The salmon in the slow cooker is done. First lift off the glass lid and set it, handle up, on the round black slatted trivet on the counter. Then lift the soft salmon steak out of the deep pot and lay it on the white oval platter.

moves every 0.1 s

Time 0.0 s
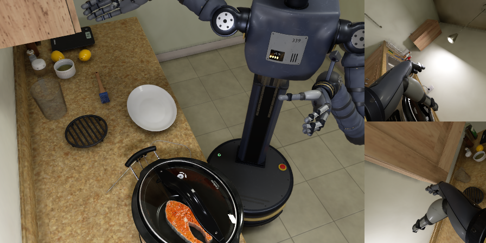C549 R445621454443500418423536553096t515488623i521606624m504606625r487607622l472604602e475638551 L574664399405492469468519593096t515512623i521394624m504394625r487393622l472396602e659738438

Rt500501500i500499500m500499500r500499500
R500502500t500509501i500491501m500491500r500491500l500493504
R500507500501498501500t500511501i500487501m500488500r500488500l500491505
R499515501502496501500t500515501i500486501m500488500r500488500l501491504
R499523501504495501500t500508500i500495500m500489500r500489500l501491504
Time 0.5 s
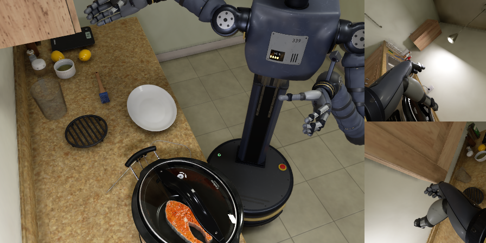C549 R445626454446502416421533551076t515501624i521591626m504594625r488594622l472595607e473641552 L574664399405492469468519593096t515512623i521394624m504394625r487393622l472396602e659738438

R499532501505492502500t500512501i500495501m500497500r500494500l500495502
R499541501506490503500t500503500i500497500m500497500l500496502e507519525
R499547501508489504500t500509500i500496500m500498500r500498500e516508531
R499550501509488504500t501520498i500491500m500494500e520502530
R500551499509487503500t500502500i500500499m500499500r500499500
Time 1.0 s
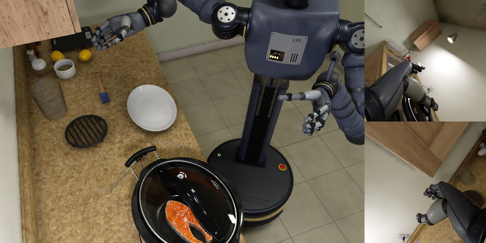C549 R445650453465511407409521537052t516518624i521584626m504587625r488588622l473589609e478649565 L574664399405492469468519593096t515512623i521394624m504394625r487393622l472396602e659738438

R502551495509487503500t500493500m500499500
R505547489510486503500
R508542483510486504500
R512535477510486504500
R516529471510485504500
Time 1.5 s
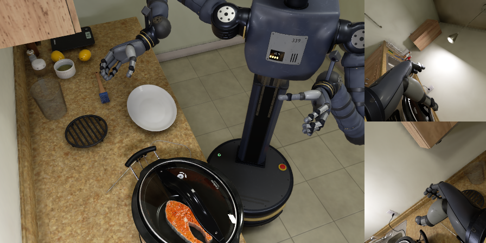C549 R451674444489526404401510514065t515507625i521587625m504587625r488588622l473589609e479651566 L574664399405492469468519593096t515512623i521394624m504394625r487393622l472396602e659738438

R520522466510485504500t500499500
R523515461509486504500
R524509457509487504500
R525505456509487504500
R526503456508488504500
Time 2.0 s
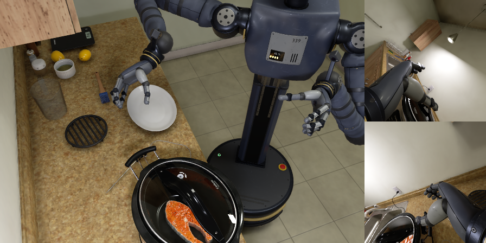C549 R465681422511543410401502488066t515506625i521587625m504587625r488588622l473589609e466658547 L574664399405492469468519593096t515512623i521394624m504394625r487393622l472396602e659738438

R527502455507488504500
R526502455508488503500
R526503455508488504500
R527502455508487504500e500540438
R527502455508487504500e506527439
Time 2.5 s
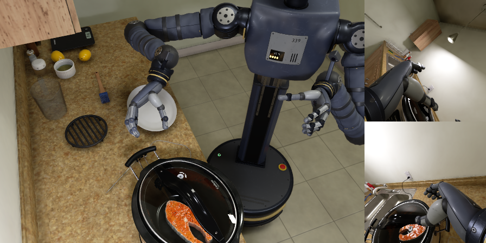C549 R479683397528557423406499465066t515506625i521587625m504587625r488588622l473589609e459684515 L574664399405492469468519593096t515512623i521394624m504394625r487393622l472396602e659738438

R528502455507487504500e510520442
R529502455507488504500e514512442
R527502456507488504500
R525502457507488504500
R522502463506490503500
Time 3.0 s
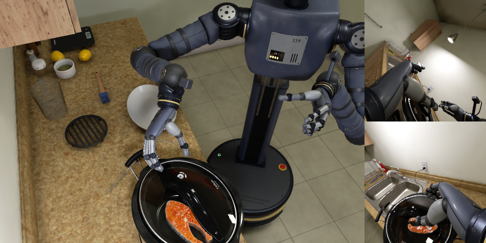C549 R494685373540570441417500444066t515506625i521587625m504587625r488588622l473589609e467690484 L574664399405492469468519593096t515512623i521394624m504394625r487393622l472396602e659738438

R518501471505492502500
R513501480504495502500
R508501487502497502500
R504500493
R501500498500499500500
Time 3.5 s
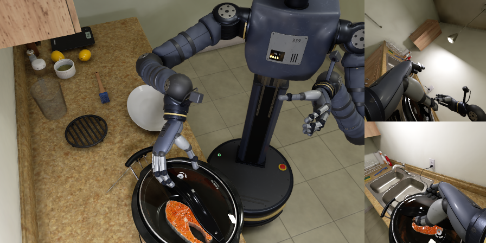C549 R500685364542574448422501438066t515506625i521587625m504587625r488588622l473589609e472688472 L574664399405492469468519593096t515512623i521394624m504394625r487393622l472396602e659738438

hold
hold
Ri500498501m500499500r500499500
R501503499t500504500i500494501m500495500r500495500l500497500
R501507498l500497500
R502514497t500504500i500496500m500495500r500495500l500498500
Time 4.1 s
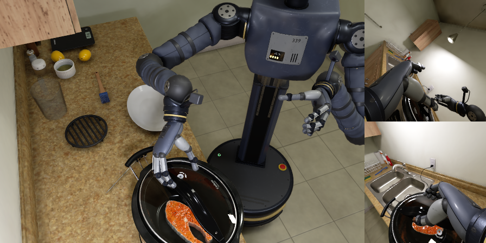C549 R500687364543574448422501437059t515509625i521583626m504584625r488584622l473584611e473689472 L574664399405492469468519593096t515512623i521394624m504394625r487393622l472396602e659738438

R504520496t500504500i500496500m500496500r500496500l499502499
R505527495t500504500l499503498
R505530495t500501500i500499500m500499500r500498500l499501498
R503528496t500508499i500495499m500497499l499499498
R502524498t500502500i500500499m500499500l499504498
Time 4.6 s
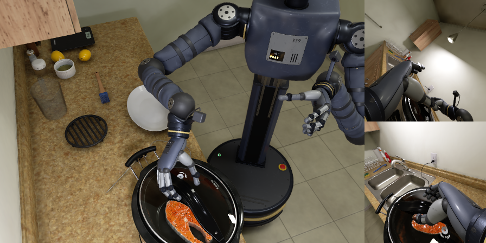C549 R502701361543574448422501437051t515513624i521579626m504580625r488580622l473582610e474695473 L574664399405492469468519593096t515512623i521394624m504394625r487393622l472396602e659738438

R501516499t500506500i500497500m500498500l499500499
R500509500t500498500i500502500m500501500
Rl500497500
R500501501i500502500m500501500
hold
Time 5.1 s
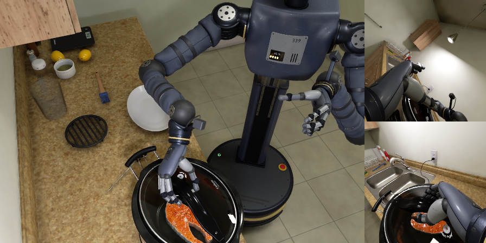C549 R502706361543574448422501437049t515515624i521579625m504579625r488580622l472582609e474697474 L574664399405492469468519593096t515512623i521394624m504394625r487393622l472396602e659738438

R500500500
Rt500504500i500496500m500496500r500496500l500495500
Rt500505500i500495500m500495500r500495500
R500501500i500495500m500495500r500495500l500495500
Rt500504500i500495500m500495500r500495500l500495500
Rt500504500i500495500m500495500r500495500l500495500
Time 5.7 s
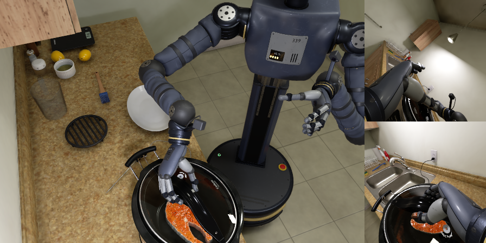C549 R502706361543574448422501437039t515519624i521574625m504574625r488575622l472576609e474697474 L574664399405492469468519593096t515512623i521394624m504394625r487393622l472396602e659738438

Ri500495500m500495500r500495500l500495500
Rt500504500i500495500m500495500r500495500l500495500
Rt500499500i500501500m500495500r500495500l500495500
Ri500501500m500495500r500495500l500495500
Rm500495500r500495500l500495500
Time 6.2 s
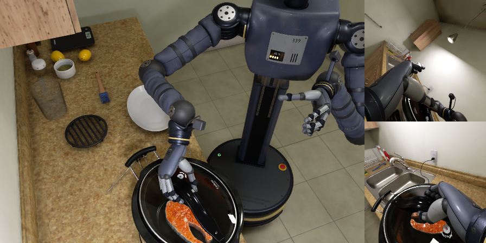C549 R502706361543574448422501437033t515521624i521572626m504566625r488567622l472568609e474697474 L574664399405492469468519593096t515512623i521394624m504394625r487393622l472396602e659738438

Rm500495500r500495500l501495500
Rm500495500r500495500l501495500
Rt500502500i500498500m499500500r500498500l500499500
Rt501512498i500494499m500498499
Rt501520496i500490498m500497498
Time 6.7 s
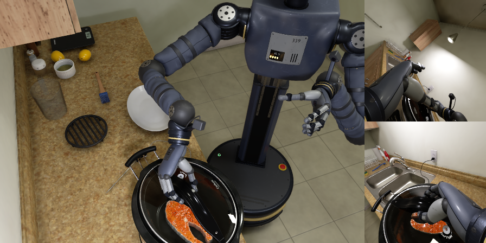C549 R502706361543574448422501437030t515521624i521570626m504562625r488561622l472563609e474697474 L574664399405492469468519593096t515512623i521394624m504394625r487393622l472396602e659738438

Rt501515497i500493498m500497498l500499500
R500499500t501515497i500492498m500496498l501498500
Rt502516496i499491498
Rt502519495i499489497m501495498
Rt502521494i499488497
Rt503523493i500487497m501494498
Rm500494498
Rt503524493i500485497m500492498r500498500l500497499
R500498500i500485496
R500497501
hold
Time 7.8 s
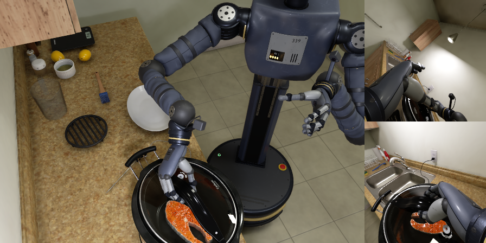C549 R502707361543574448422501437026t515524624i521569625m504561625r488560622l472562609e474697474 L574664399405492469468519593096t515512623i521394624m504394625r487393622l472396602e659738438

hold
hold
R500493501
R500487501
R500476501
R501466502
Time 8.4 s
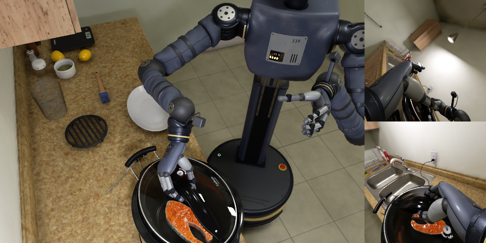C549 R502703361543574448422501437026t515524624i521569626m504561625r488560622l472562609e474695473 L574664399405492469468519593096t515512623i521394624m504394625r487393622l472396602e659738438

R501459503
R501462503
R501473502
R501483501t504525492l500499500
R500491501
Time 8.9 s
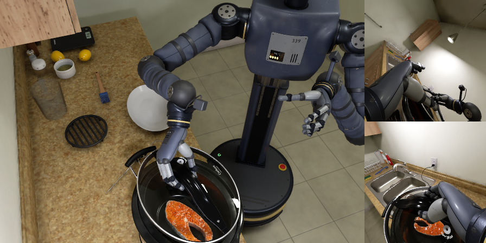C549 R502688361543574448422501437026t515524624i521569626m504561625r488560622l472562609e474689470 L574664399405492469468519593096t515512623i521394624m504394625r487393622l472396602e659738438

hold
hold
hold
R501496503
R500496503
R497496506
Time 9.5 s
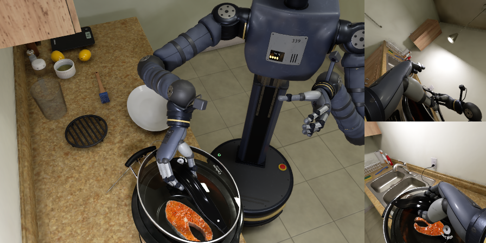C549 R502688361543574448422501437026t515525624i521569626m504561625r488560622l472562609e474688470 L574664399405492469468519593096t515512623i521394624m504394625r487393622l472396602e659738438

R494496511499501500500
R487496518499502500500
R480496526499502500500
R474496534499502500500
R470496540500503501500
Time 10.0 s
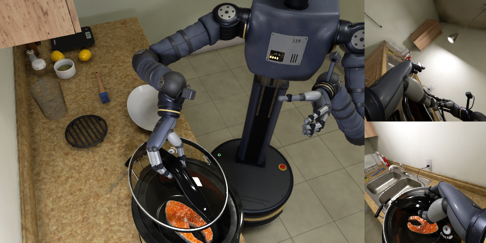C549 R493688371541573446420500440026t516525624i521570626m504561625r488560622l472562609e468689481 L574664399405492469468519593096t515512623i521394624m504394625r487393622l472396602e659738438

R466496543499503501500
R466496544499503501500
R466496544499503501500
R466496544499503501500
R466497544499503501500
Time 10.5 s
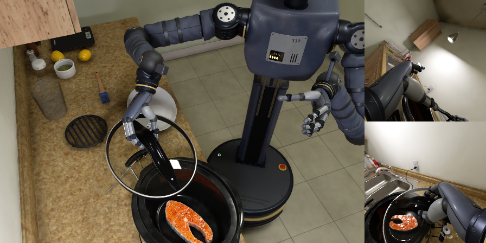C549 R474688395536573442417497445026t516525624i521570626m504561625r488560622l472562609e459683510 L574664399405492469468519593096t515512623i521394624m504394625r487393622l472396602e659738438

R466496544499503501500
R466496544500503501500
R466495544499503501500
R467496543499503501500
R466498543499503501500
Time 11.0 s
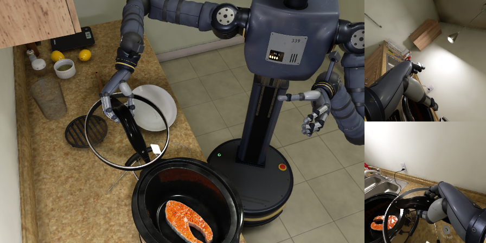C549 R455688418531573439414495450026t516525624i521570626m504561625r488560622l472562609e462665540 L574664399405492469468519593096t515512623i521394624m504394625r487393622l472396602e659738438

R466501543499504501500
R466505543499504501500
R467510541499503501500
R469516540499504501500t502524493i499484495l501499500
R471523537499504501500
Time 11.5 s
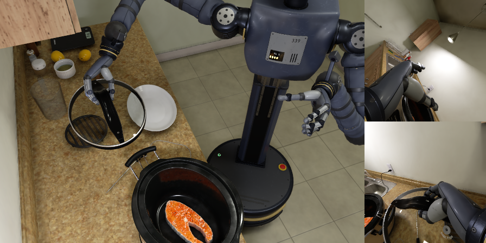C549 R436694441526573436410493456025t516525624i521570626m504561625r488560622l472562609e473652558 L574664399405492469468519593096t515512623i521394624m504394625r487393622l472396602e659738438

R473528535499504501500
R476532532499504501500
R478536529499503502500
R480539526499503502500
R481541525499504501500
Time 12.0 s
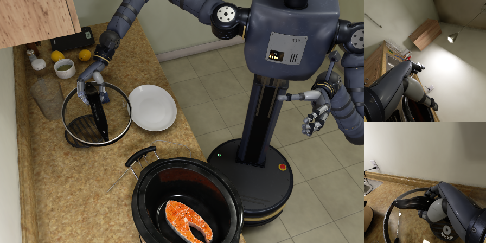C549 R422715458520572434408491462026t515525624i520570626m504561625r488560622l473562609e475657564 L574664399405492469468519593096t515512623i521394624m504394625r487393622l472396602e659738438

R482541525499504501500
R483541524499503501500
R485538521499502501500
R488534517499502501500
R493528510
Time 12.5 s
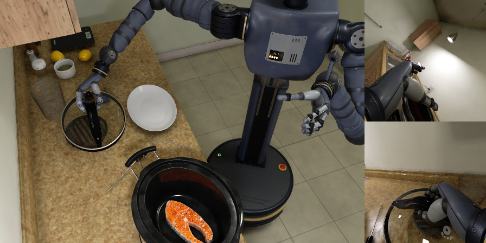C549 R412739470515571432406489468026t515525624i520570626m504561625r488560622l473562609e477681568 L573664399405492469468519593096t515512623i521394624m504394625r487393622l472396602e659738438

R497522505e506533500
R500517501e506529499
R502513500e505523498
R502509500e504517498
R501506501t502524493m500493496l499499500e504513499
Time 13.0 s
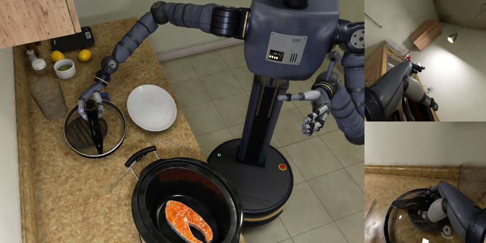C549 R411751471515571432406489468026t515525624i520569625m504561625r488560622l473562609e480696567 L573664399405492469468519593096t515512623i521394624m504394625r487393622l472396602e659738438

R501502501e502507499
Re501502500
R501500501500500500500
hold
R500502501t501518495i500488497m501495498
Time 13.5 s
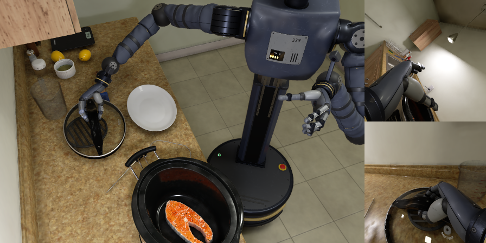C549 R411751471514571431406488468025t515525624i520569625m503561624r488559622l473561609e480697567 L574664399405492469468519593096t515512623i521394624m504394625r487393622l472396602e659738438

Rt500506499i500496499m500498499
R501501500t500499500i500501500m500501500r500501500l500501500
Rt500498500i500502500m500502500r500503500l500503500
R500501500t500497500i500503500m500503500r500504500l500504500
Rt500496500i500504500m500504500r500506500l500504500
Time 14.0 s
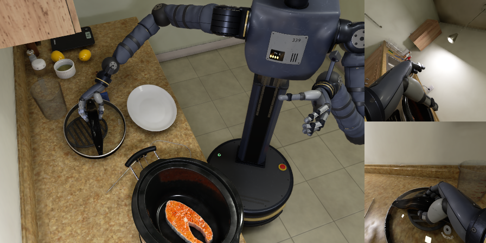C549 R411752471514571431406488468031t515521624i520572626m503564624r488561621l474564609e480698567 L574664399405492469468519593096t515512623i521394624m504394625r487393622l472396602e659738438

Rt500493500i500508500m500513501r500516500l499512501
Rt500495500i500504500r500516500l499515500
Rt500498500m500509500r500514500l499510500
Ri501499500l499510499
Rm501502500r499501500l500503500
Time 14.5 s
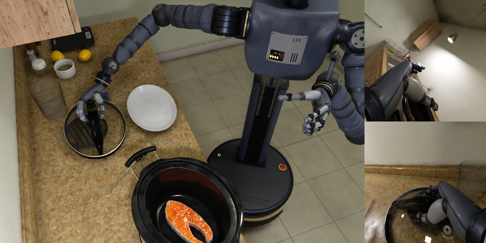C549 R411752471514571431406488468045t515517624i521577626m503576625r488579621l473581609e480698567 L574664399405492469468519593096t515512623i521394624m504394625r487393622l472396602e659738438

Rl500501500
hold
Rr500499500
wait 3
R501500500
R501501500
hold
hold
R500496500t500491500i500508500m500508500r500509501l500508500
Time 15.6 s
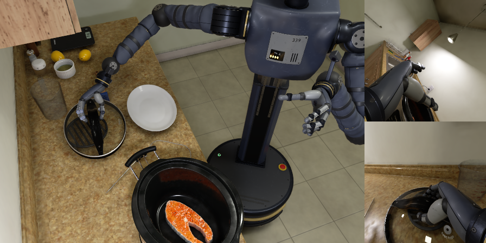C549 R411752471514571431406488468045t515517624i521577626m504577625r488578621l473580609e480698567 L574664399405492469468519593096t515512623i521394624m504394625r487393622l472396602e659738438

R500490501t500483500i500517500m500517500r500516500l500515498
R500480502t500476500i500524500m500523500r500523500l499520495e500487506
R501471502t500479499i500522498m500522500r500521500l499516493e499481507
R506462496502499501500t500486498r500513500e495468505
R512458487503498502500r500506500e492456502
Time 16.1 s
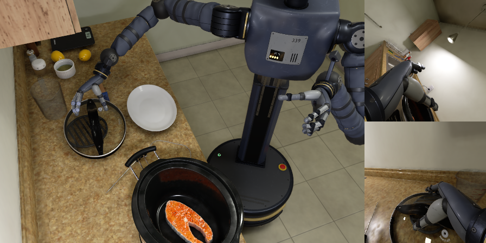C549 R412739471514572432406488468096t515490624i521604625m504605626r487605622l472600604e479688570 L574664399405492469468519593096t515512623i521394624m504394625r487393622l472396602e659738438

R521464475505497502500i500502499e490456496
R529472466507496502500e491475492
R531475462507496503500
R529474463507497504500
R530474463507496504500
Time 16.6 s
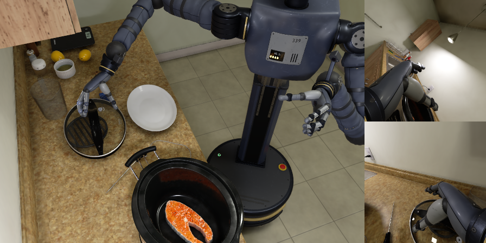C549 R427723454514581443409487460096t515487623i521602626m504606626r487607622l472601604e474676565 L574664399405492469468519593096t515512623i521394624m504394625r487393622l472396602e659738438

R531475463507496503500
R532477462508496503500
R532478461508495504500
R532480460508495504500
R533482460508496503500
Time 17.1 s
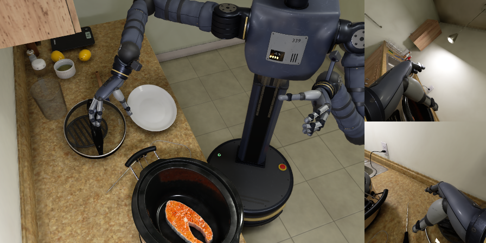C549 R442711435512588455413487452096t515487623i521602626m504606626r487607622l472601604e464674547 L574664399405492469468519593096t515512623i521394624m504394625r487393622l472396602e659738438

R534484459507496503500
R534486459507495504500
R534488459508496504500
R534490458508496504500e497490442
R535493458508495504500e501487441
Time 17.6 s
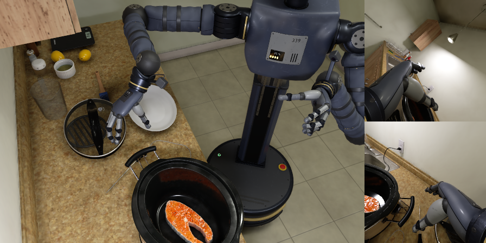C549 R462703410509595471419490443096t515487623i521602626m504606626r487607622l472601604e458670517 L574664399405492469468519593096t515512623i521394624m504394625r487393622l472396602e659738438

R535494458507496504500e506486442
R536497458507496503500e511490441
R536498458508496503500e516490442
R535501458508496504500
R535501458507496504500
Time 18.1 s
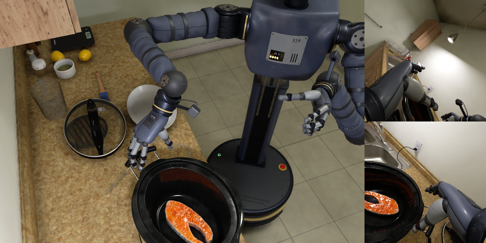C549 R481702387504599487424494435096t515487623i521602626m504606626r487607622l472601604e465664484 L574664399405492469468519593096t515512623i521394624m504394625r487393622l472396602e659738438

R535506459506496503500
R534512460506496503500
R531521464505497503500
R527527469504498502500
R519529477502498501500
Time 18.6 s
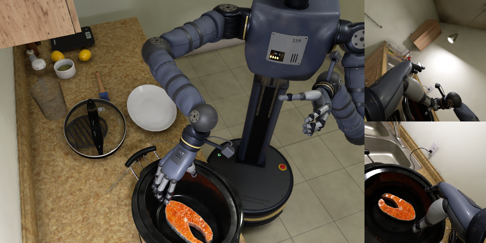C549 R499711367499600499428499430096t515487623i521602626m504606626r487607622l472602604e482665459 L574664399405492469468519593096t515512623i521394624m504394625r487393622l472396602e659738438

R512527485500499501500
R507520492
R504512497
R501506499
hold
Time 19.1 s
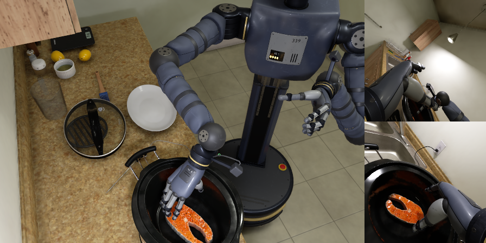C549 R503720362499600499429498429096t515487623i521602626m504606626r487607622l472602604e487669454 L574664399405492469468519593096t515512623i521394624m504394625r487393622l472396602e659738438

R500500500
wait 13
Rl500502499
hold
hold
hold
hold
hold
hold
hold
hold
hold
R500504500t500502501i500502500m500499500r500499500l500499501
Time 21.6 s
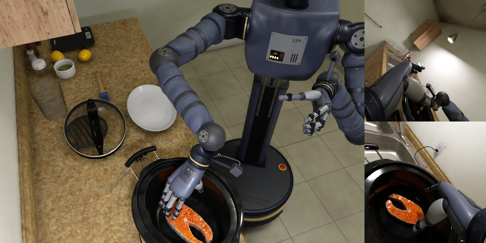C549 R503721362499600499429498429096t515487623i521602625m504606626r487607622l472604602e486669454 L574664399405492469468519593096t515512623i521394624m504394625r487393622l472396602e659738438

R500510500
R500520500r500499500
R500528500i500501500
R500538500i500501500
R500544500
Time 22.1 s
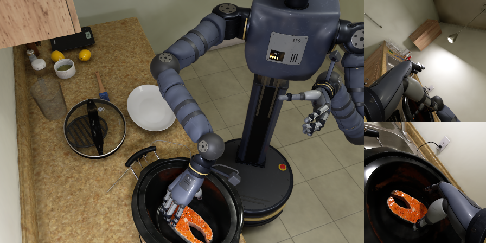C549 R502733362499600499429498430096t515490624i521604625m504605625r487606622l472603603e487675453 L574664399405492469468519593096t515512623i521394624m504394625r487393622l472396602e659738438

R500543501
R500537501
R500530500
R500523500
R500516500
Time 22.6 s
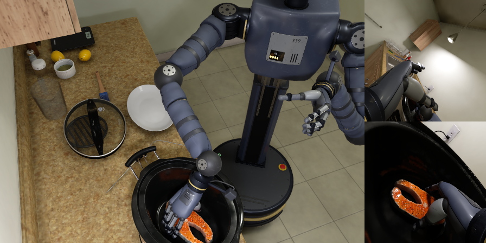C549 R502752362499600499429498429096t515490624i521604625m504605626r487606622l472603603e489684452 L574664399405492469468519593096t515512623i521394624m504394625r487393622l472396602e659738438

R500511500
R500505500
hold
hold
Rm500499500
Rt500507501i500496501m500496500r500497500l500499501
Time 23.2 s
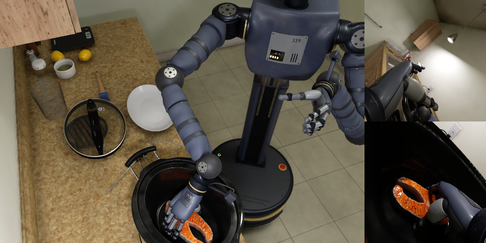C549 R502755362498600498429497429096t515489623i521604625m504605625r487606622l472603603e490685452 L574664399405492469468519593096t515512623i521394624m504394625r487393622l472396602e659738438

Rt500515501i500488501m500488500r500489500l500493504
R500501501i500488500r500489500l500492504
Rt501514500i500489499m500487500r500489500l500490504
Rt500514500i500489500m500488500r500489500l500489503
Rt500514500i500486500m500488500r500489500l500487502
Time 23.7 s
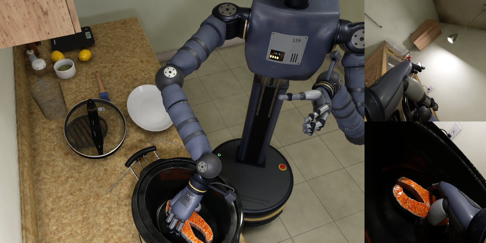C549 R503755362499600499429498429076t515500624i521591625m504592625r487592622l473589609e490685452 L574664400405492469468519593096t515512623i521394624m504394625r487393622l472396602e659738438

Rt500501500i500486500m500488500r500489500l500490500
Ri500488500m500488500r500489500l500493499
Ri500502500m500488500r500488500l500498499
Rt499510501i500499500m500501500r500496500l500501500
Rt499518501i499496500m500501500l500501500
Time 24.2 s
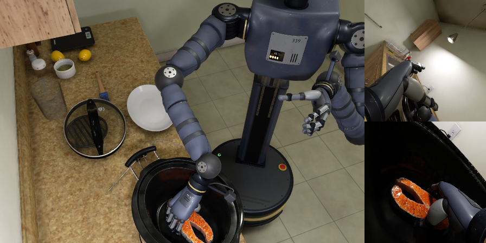C549 R502755362498600498429498429071t516498624i521585625m504583625r487581622l472582609e490685452 L574664399405492469468519593096t515512623i521394624m504394625r487393622l472396602e659738438

Rt500524500i499490499m500499499r501497499
Rt500524500i500490500r501497499
Rr501497499
Rt500522499i500491499m500496499l500498500
Rm500495500
Rt500521499r500498500l500497500
Rt500521499i500491499m500495500l500497500
